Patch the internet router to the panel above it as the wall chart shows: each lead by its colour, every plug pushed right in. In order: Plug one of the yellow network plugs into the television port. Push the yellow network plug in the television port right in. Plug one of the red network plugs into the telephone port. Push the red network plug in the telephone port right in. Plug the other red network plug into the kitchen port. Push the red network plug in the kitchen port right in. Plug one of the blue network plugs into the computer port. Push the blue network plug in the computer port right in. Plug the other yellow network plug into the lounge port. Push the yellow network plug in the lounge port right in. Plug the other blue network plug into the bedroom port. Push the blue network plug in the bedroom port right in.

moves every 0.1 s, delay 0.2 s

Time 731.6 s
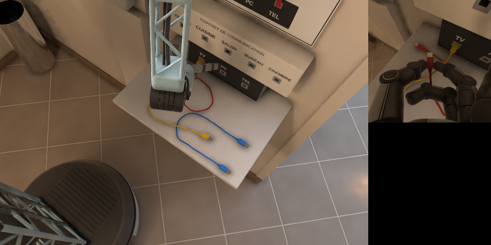C565 R501699391513567573598503480011t500483676i530626656m500517676r470475620e489538357

R513500508500518499500
R513501510500518499500e494501513
R513502510500517499500e493502515
R511502510500515499500e493503515
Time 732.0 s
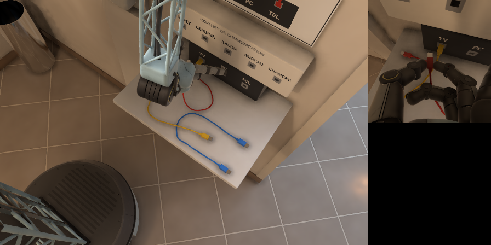C565 R507699394532566568589503455011t500483676i530626656m500517676r470475620e487538360

R509503510500513499500
R507505509500508500500
R505506508
R504503505
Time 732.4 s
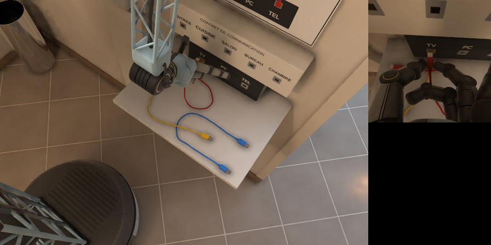C565 R513700398545566560578503438011t500483676i530626656m500517676r470475620e485540365

R502501502500500499500
hold
hold
R500502501i500503497
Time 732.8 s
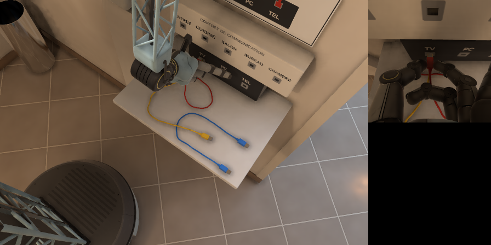C565 R514701400546566560578502437011t500483676i530626656m500517676r470475620e485541366

R501504503500501500500
R502505505500501499500
R502505505501500498500
R502506503503500497500
